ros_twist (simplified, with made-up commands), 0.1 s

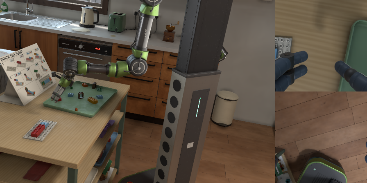R 307 -570 98, 4 -6 -100, -83 -56 0, 126, tips 0 -75 146, 12 74 147, -12 74 147. L 300 601 106, 20 35 -91, 76 -65 -8, 40, tips 0 29 145, 12 -28 146, -12 -28 146. Base. Camera -1173 1130 814, 75 -54 -38, -54 -83 12

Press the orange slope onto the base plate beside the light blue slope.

right_twist: {linear: {x: 0.000, y: 0.000, z: 0.000}, angular: {x: 0.00, y: 0.00, z: 0.00}}
right_gripper: {position: 0.126}
right_thumb: {thumb_x: 0.000, thumb_y: 0.000, thumb_z: 0.000}
right_index: {index_x: 0.000, index_y: 0.000, index_z: 0.000}
right_middle: {middle_x: 0.000, middle_y: 0.000, middle_z: 0.000}
left_twist: {linear: {x: 0.090, y: -0.081, z: 0.000}, angular: {x: 0.32, y: 0.47, z: -1.44}}
left_gripper: {position: 0.040}
left_thumb: {thumb_x: 0.000, thumb_y: 0.000, thumb_z: 0.000}
left_index: {index_x: 0.000, index_y: 0.000, index_z: 0.000}
left_middle: {middle_x: 0.000, middle_y: 0.000, middle_z: 0.000}
cmd_vel: {linear: {x: 0.000, y: 0.000}, angular: {z: 0.00}}
